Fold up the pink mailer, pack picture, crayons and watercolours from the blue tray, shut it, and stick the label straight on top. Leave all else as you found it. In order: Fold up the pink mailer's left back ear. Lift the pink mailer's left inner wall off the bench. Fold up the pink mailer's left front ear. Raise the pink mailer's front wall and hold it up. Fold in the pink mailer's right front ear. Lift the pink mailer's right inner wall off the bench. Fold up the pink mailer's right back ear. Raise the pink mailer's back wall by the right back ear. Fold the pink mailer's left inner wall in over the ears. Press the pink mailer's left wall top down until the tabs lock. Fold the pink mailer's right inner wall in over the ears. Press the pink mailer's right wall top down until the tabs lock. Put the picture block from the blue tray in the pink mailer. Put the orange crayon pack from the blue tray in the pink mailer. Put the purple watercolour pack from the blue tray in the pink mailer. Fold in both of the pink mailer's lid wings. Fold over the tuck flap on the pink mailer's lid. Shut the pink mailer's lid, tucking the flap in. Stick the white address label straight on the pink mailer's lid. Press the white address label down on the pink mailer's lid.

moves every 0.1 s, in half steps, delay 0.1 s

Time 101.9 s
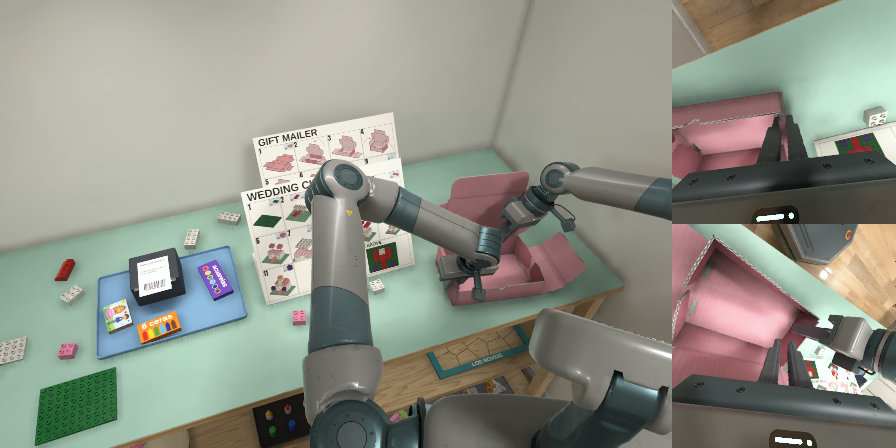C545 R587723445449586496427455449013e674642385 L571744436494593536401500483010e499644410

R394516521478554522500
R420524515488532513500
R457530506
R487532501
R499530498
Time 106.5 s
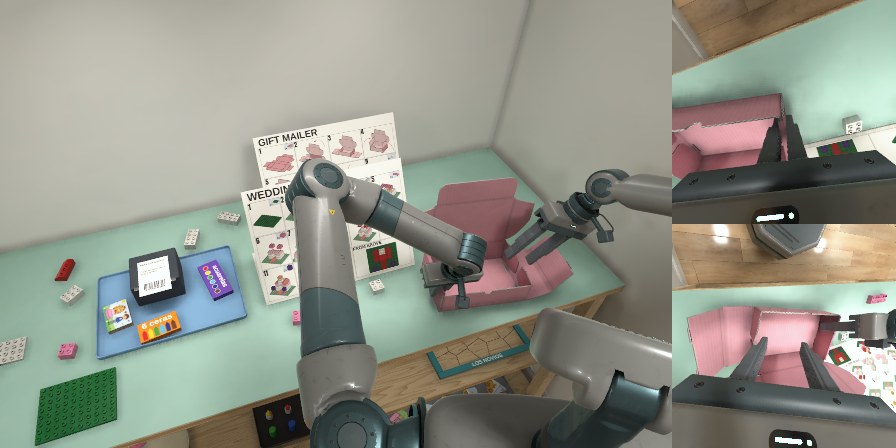C545 R613719438457590504411458484060e690634371 L560744430494593536402500483009e490642409

R641538519498496464500e508514499 L453500474
R638544527499496466500e508526503 L465500482
R634546528499498477500e518546501 L480502487
R624544525 L489504494
R587530517 L497504497
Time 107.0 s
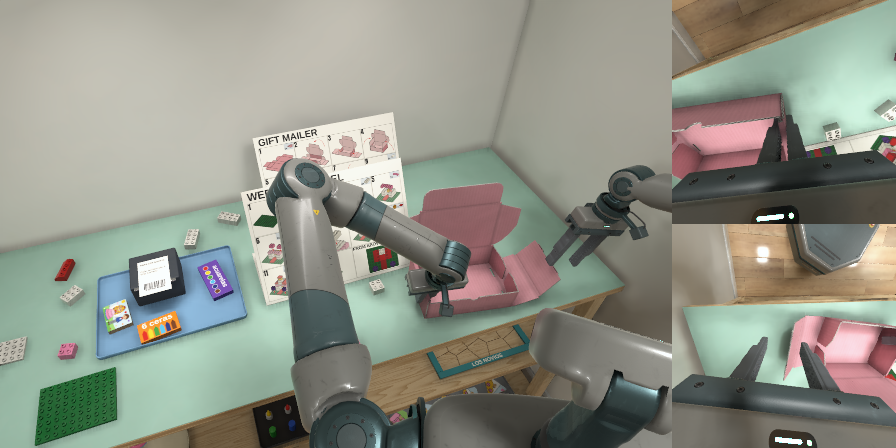C545 R642728442477597502404478482060e695637368 L552744426494593535402500482009e482641407

R546516507
hold
R500498500501500497500
R497498499
hold
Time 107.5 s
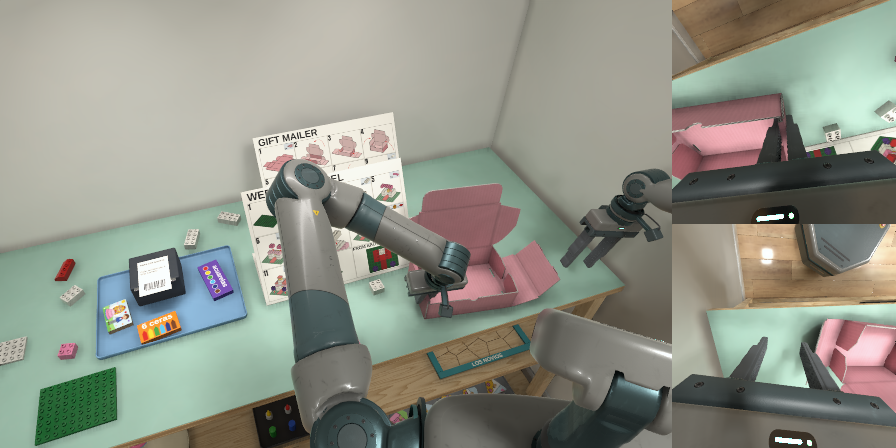C545 R651731444478598502404479482060e698642367 L552744426494593535402500482009e481641407

hold
hold
R497496499
hold
hold
R497498499
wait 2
R488526498497500503500
R480552497496500506500
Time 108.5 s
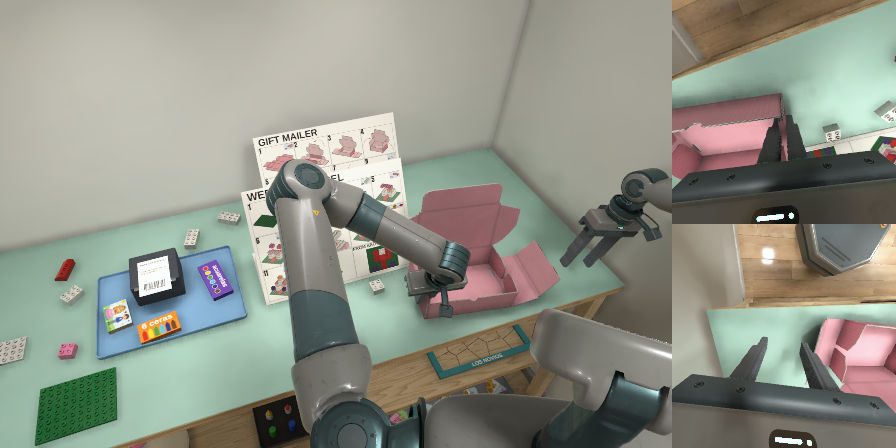C545 R650731444479598502404479482060e698642367 L552744426494593535402500482009e481641407

R468570496494500507500 L499500498
R459564495494500507500e478540530
R443536493e474520528
R433506488e471496525
R435476487505500496500
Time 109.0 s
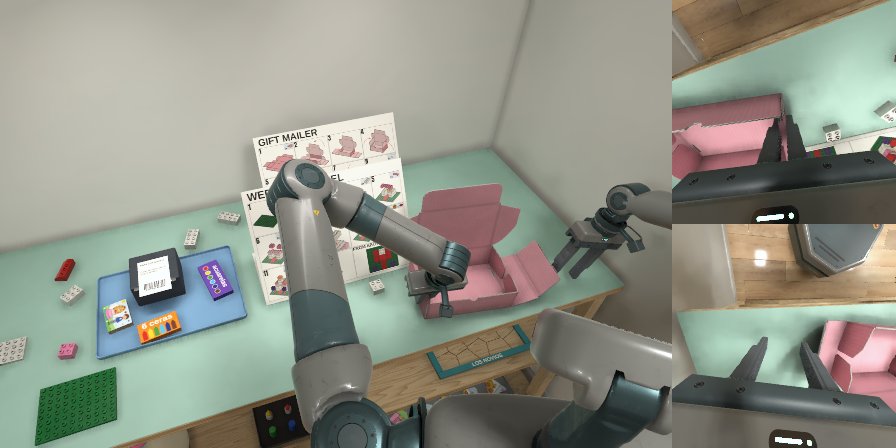C545 R644742444474597498405475483060e695649372 L552744426493593535402500482009e481641407

R444458488509502490500
R451450490519504484500
R450450488527504481500e481440497
R441456487533502480500e485450495
R438466486534502482500
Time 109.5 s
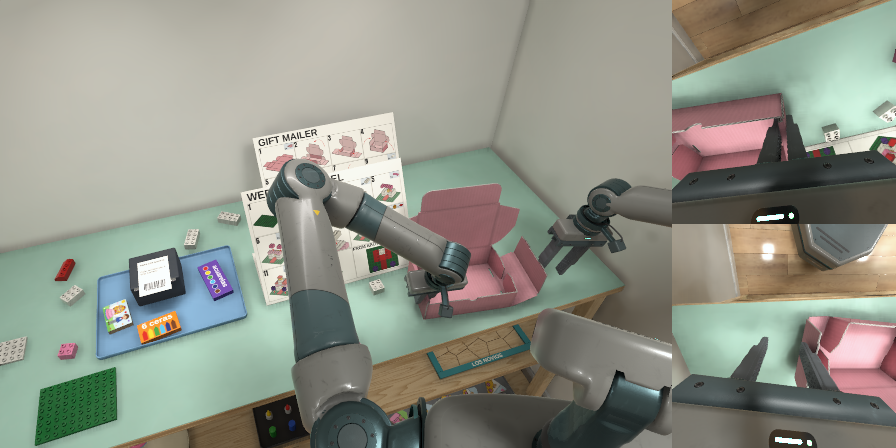C545 R632735442482598508403484483060e691638372 L551744425493593535402499482009e482641407

R436474487530502490500
R435482487523502499500
R435492487511500511500
R436502487499500520500
R444512488486498525500
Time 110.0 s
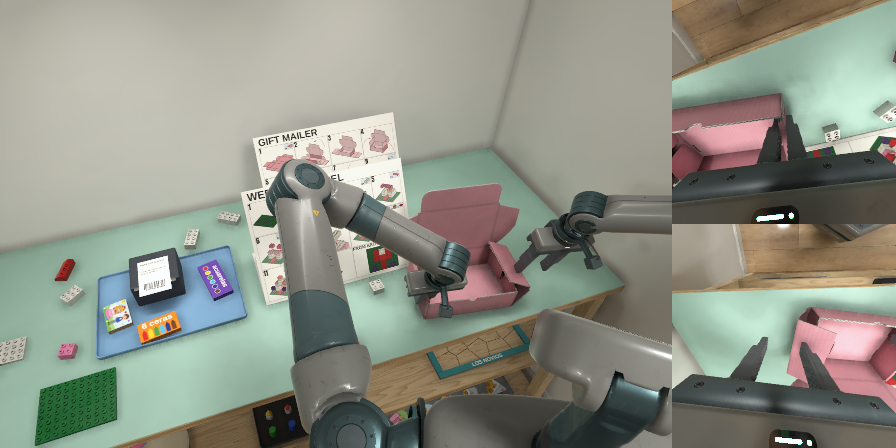C545 R619729439489595528402493483060e688631372 L551744425493593535402500482009e482641407

R448520489481498527500
R458526491482496525500e502550516
R467530492487498516500
R479534496500500500500
R490534496513502484500
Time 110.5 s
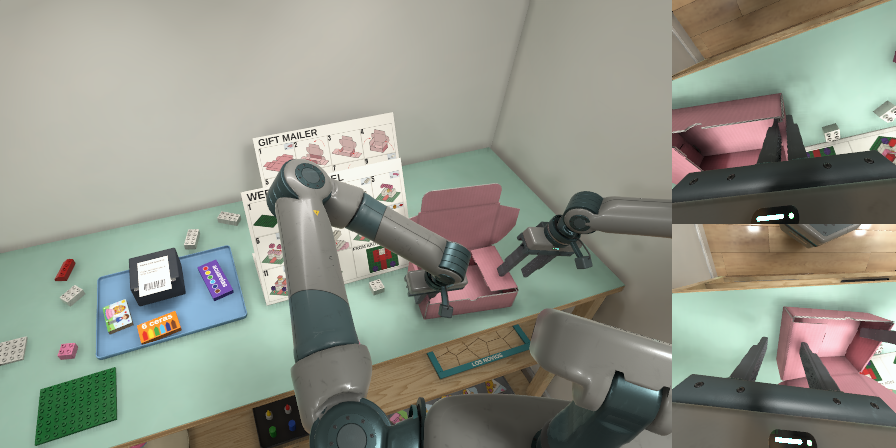C545 R609733437472594518405475483060e689639374 L551744425493593535402500482009e482641407

R499528498523502471500e457474522
R502520499526502468500e458484523
R502512499520502475500e469496519
hold
R504502500
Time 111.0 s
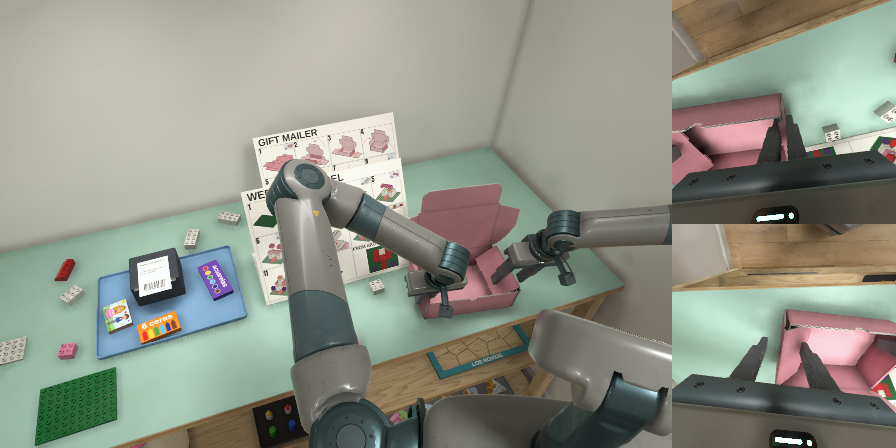C545 R607738437487594530402492482060e682636378 L552744425493593535402500482009e482641407

hold
hold
hold
R500500500504500494460 L499500498500500500521
R499498498509500490460 L499494498
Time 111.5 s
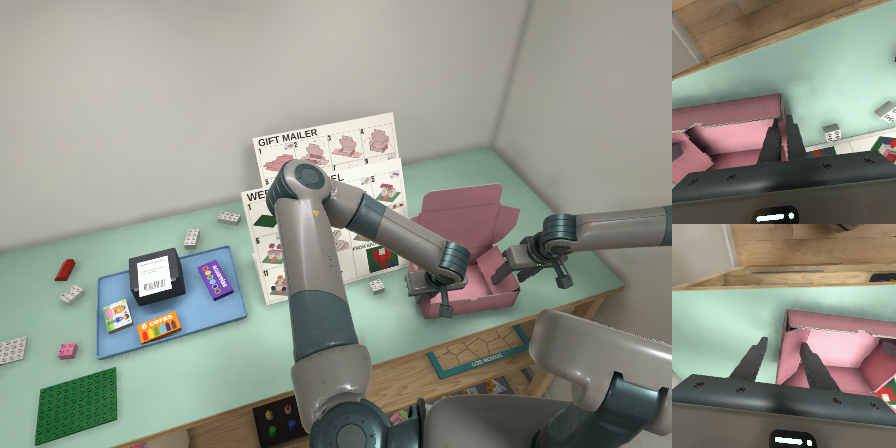C545 R607739437489594532402494482060e681636379 L552744425494593535402500482013e482641407

R497500497507500491463 L499456498
R497502497504500494500 L500412500
R499508498 L517388506497500499500e494430479
R499514498 L538392515493502494500e503440481
R499522498 L566422530480504478500e487480490
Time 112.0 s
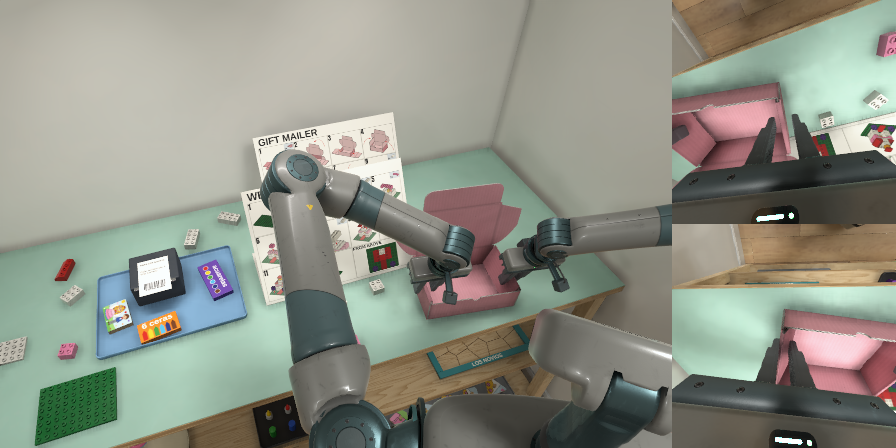C545 R607739437493593535402500482017e678635380 L553731426494594535402501482030e480634405

R499530498 L587454538467508460500e468530500
R499536498 L597474547457510446500e461568509
R497538497 L595482548456510444500
L567486538468506457500
L536492520
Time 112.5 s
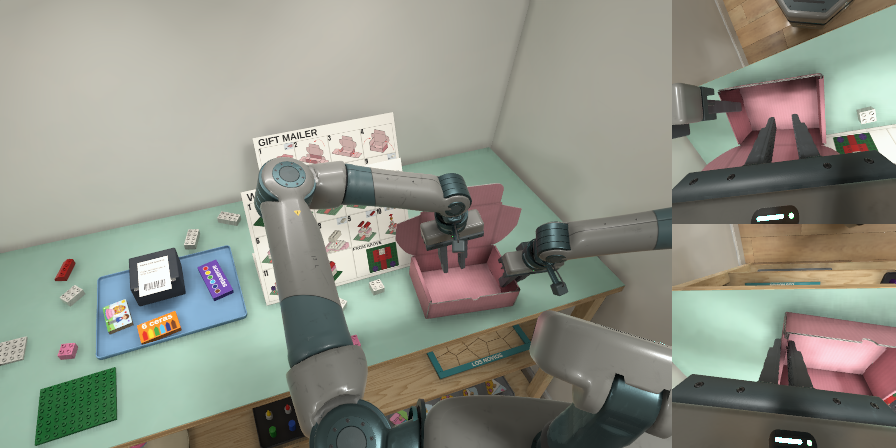C545 R607742437494593535402500482012e678637381 L571722434524597510405525484030e476638405

hold
hold
hold
hold
hold
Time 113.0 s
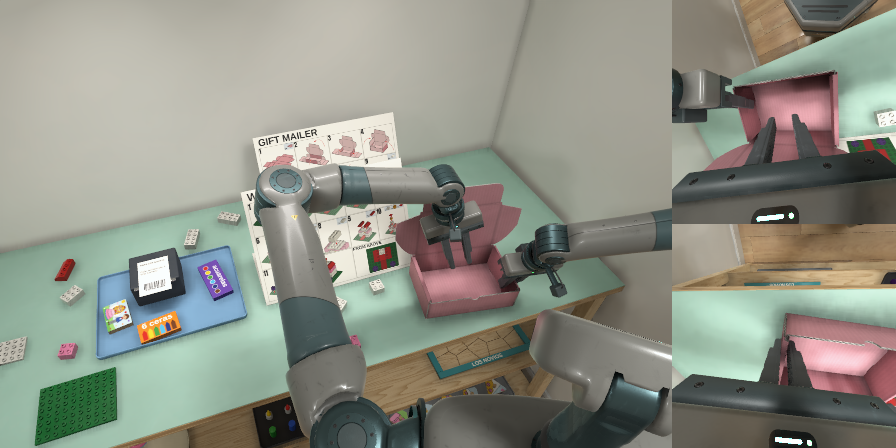C545 R607743437493593535402500482012e678638381 L574721436530595505406531483030e474643406

hold
L497500497
L496500495
hold
hold
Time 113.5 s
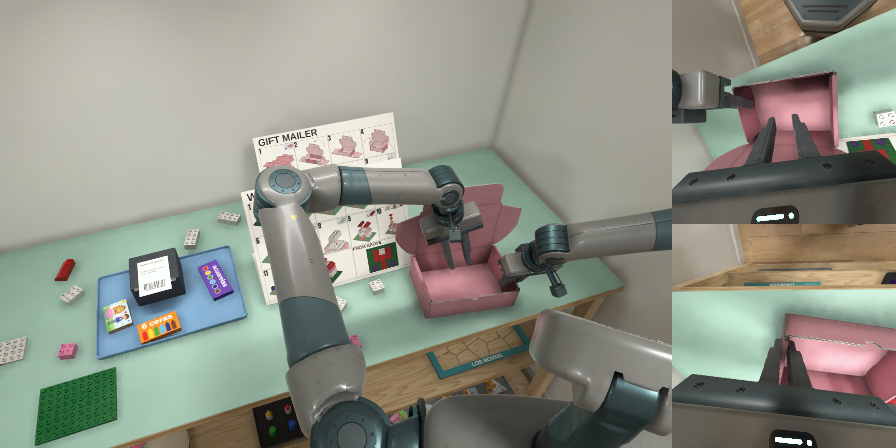C545 R607743437493593535402500482011e678638381 L574721436530595505406531483030e474643405

hold
hold
L542504518509496486470
L584510537520492470500
L617516550527490459500e526548517
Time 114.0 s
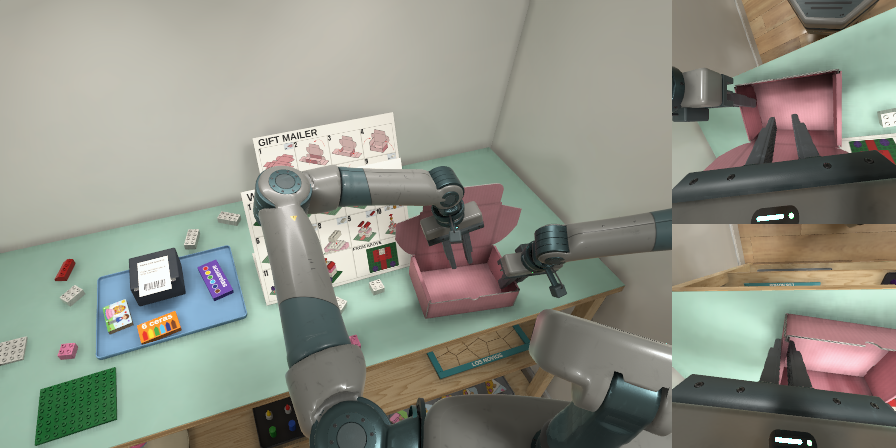C545 R607743437494593535402500482011e678638381 L577722437534594508408535483013e474644406

L625514553528490457500e533554519
L624512551524492462500e554550521
L614514547517494472500e565548521
L582522532510498483500
L543530517
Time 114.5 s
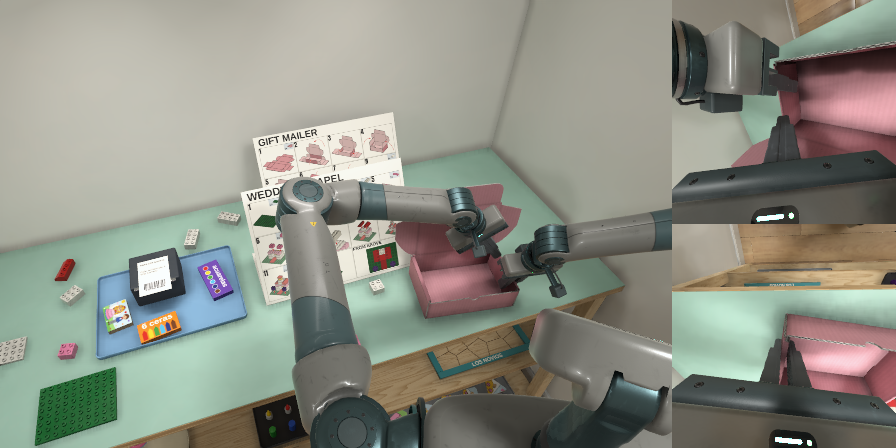C545 R607743437494593535402500482011e678638381 L602726449555580525421559485000e483653410

L512532504
L500530500
L497528499
L499528498
L497536499
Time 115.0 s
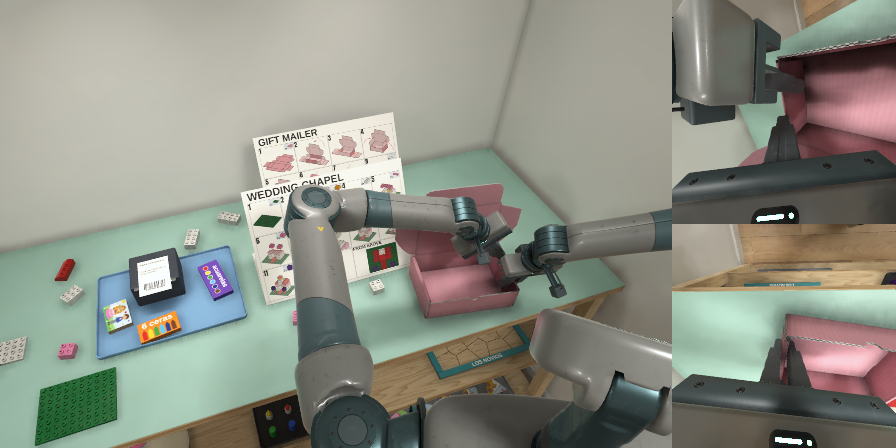C545 R607744437494593535402500482010e678638381 L605730450558577526423562487000e487659411

R497504497 L497542499
L499544498
L499546498
hold
hold
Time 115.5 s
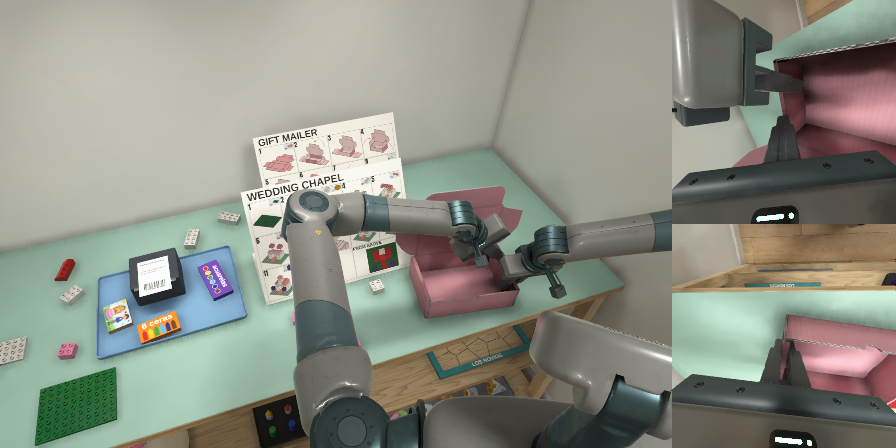C545 R608744437494593535402500482010e678638382 L605731450560576527424564487000e486661411

hold
R501502502500500500500
hold
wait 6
R501502502500500500531
hold
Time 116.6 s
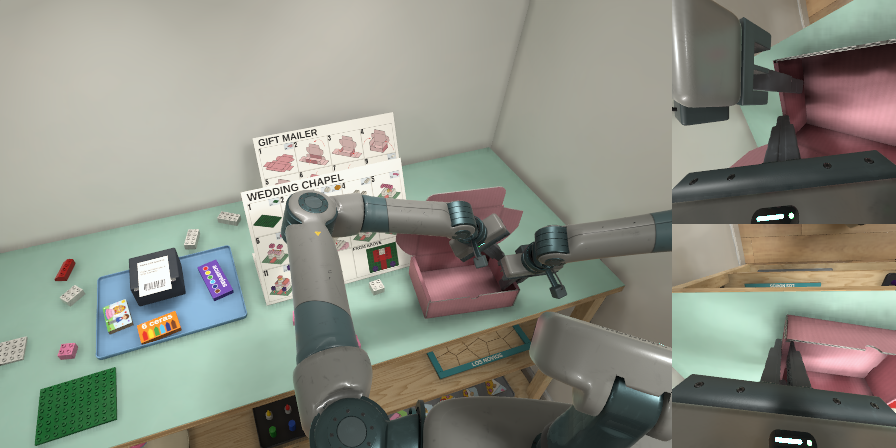C545 R608744437494593535402500482010e678639382 L605731450560575527425565487000e485662411

hold
hold
hold
hold
L497536497498500512500
L494502496492502518500
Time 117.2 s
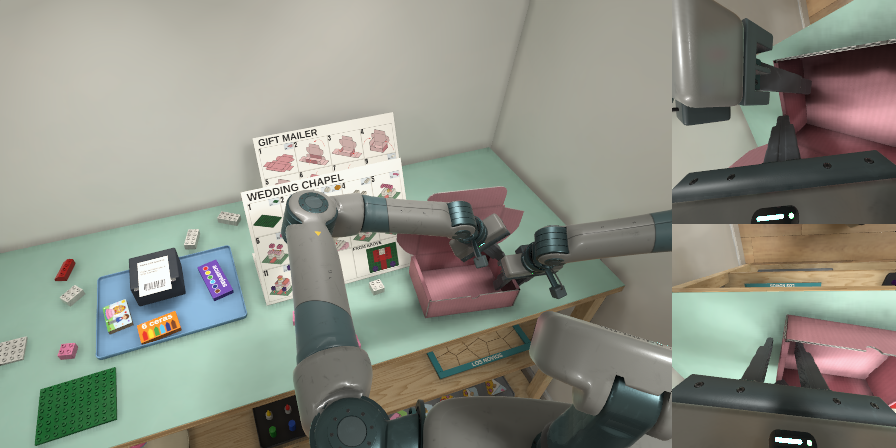C545 R608744437494593535402500482041e678639382 L606731450560575527425565487000e485662411

R500492500 L486470493488504524500
R497464497 L463446478485504528500
R495432493 L439430460485506528500
R493408492e503446480 L412438441484506526500e464432484
R497404493500496500500e506446476 L399454435484508526500
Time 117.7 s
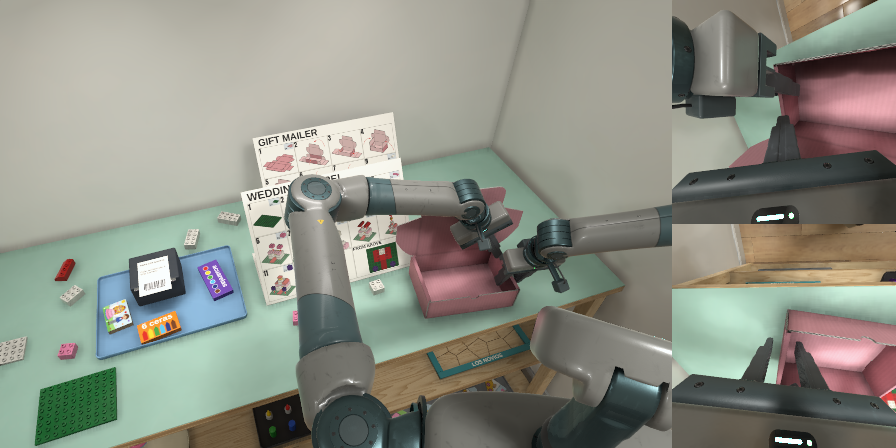C545 R608738437494593535402500482041e679636380 L599724447548586518415551484000e487653410

R504406499497482499500e516450470 L392466436483508526500
R513412499497464499500 L394464441482504525500
R525426498497446497500 L397442453486494519500
R535442497497432497500 L396422466490484513500
R540454497496424495500 L378428476493472509500
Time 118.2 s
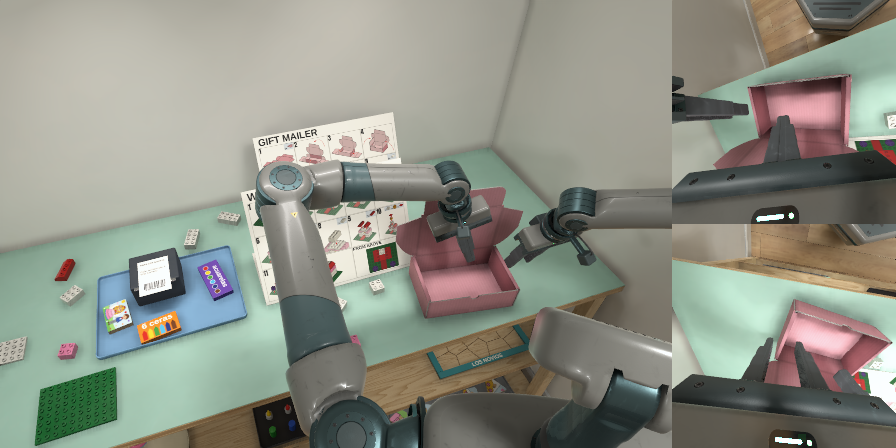C545 R610719437487594532408501461041e684626373 L577714435534594508408535480000e475641405

R542458498498420494500 L355452478492464507500e393468444
R542462498498420494500 L338478479492460507500e381480434
R544462497498420494500 L331490477492458507500
R543462495496420495500 L331498477492458507500
R545460495496420495500e513524499 L331502477492458507500
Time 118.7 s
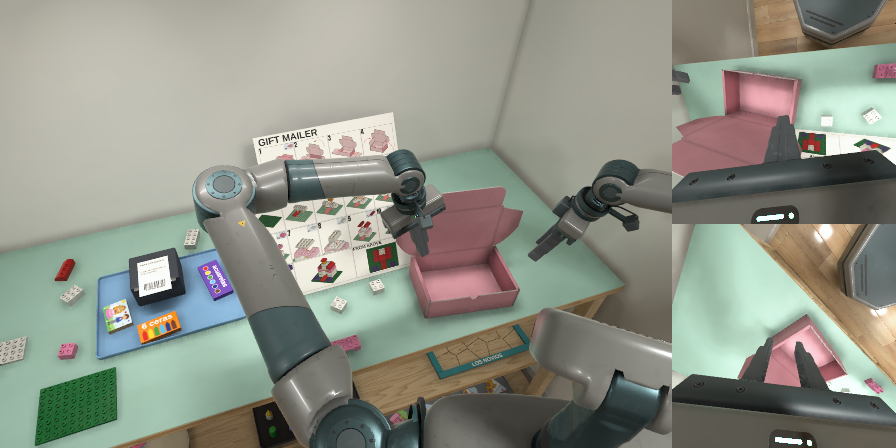C545 R619710437476595519445502417041e695631366 L546706430527596512415529455000e452634393

R546460497496420495500e502518506 L330504478492458507500
R546460497498420494500e494512511 L330504478490456508500
R544462497498420494500e486512519 L329504478492456507500
R542464496499426496500e482508520 L331504477493456509500
R529476497497450497500 L331504477493458509500
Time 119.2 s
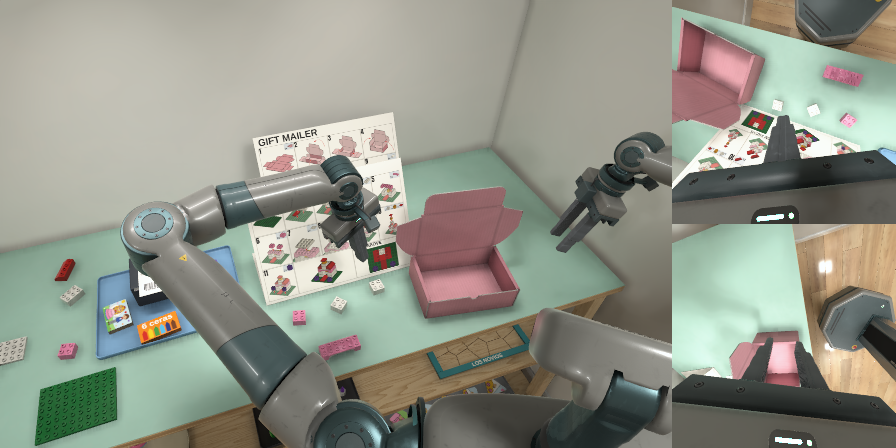C545 R629702437473596500501501400041e697635366 L510707426518597513433522429000e428638374

R514488497499474498500 L331504477493458509500e429536408
L332504479492458507500e439536412
L332504479492456507500e443540413
R501498497500500500500 L331504477491456510500e453542422
L329504478493456509500e458544422
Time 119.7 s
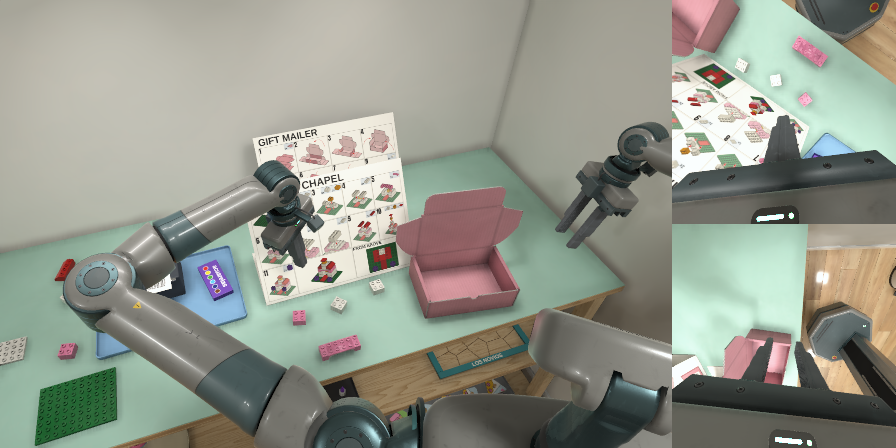C545 R632700436475597495518500402041e695635368 L474708422510599512457515411000e412646353

L329506478493458509500e465542428
L332506479493458509500
L332508479493458509500
L332510479493456509500
L332512479493456509500
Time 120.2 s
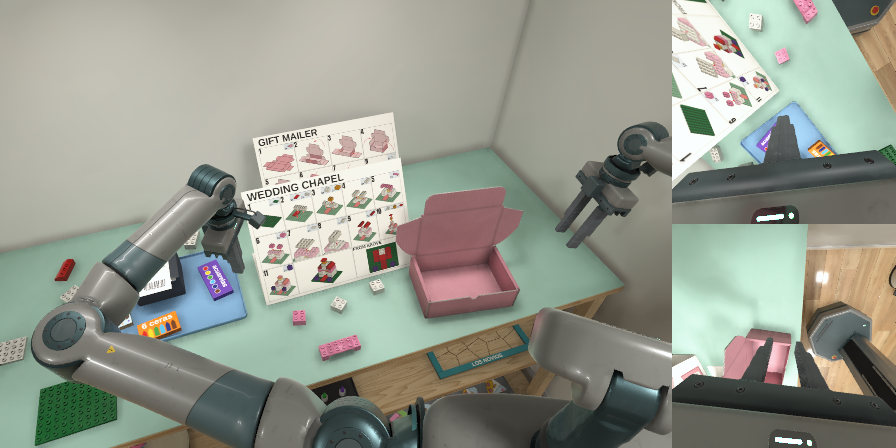C545 R631700436474597495518500402041e695635368 L438709418501600509485509401000e404656337

L333516481493456509500
L333516481493458509500
L333518481493458509500
L333518481494458511500
L333518481494456511500
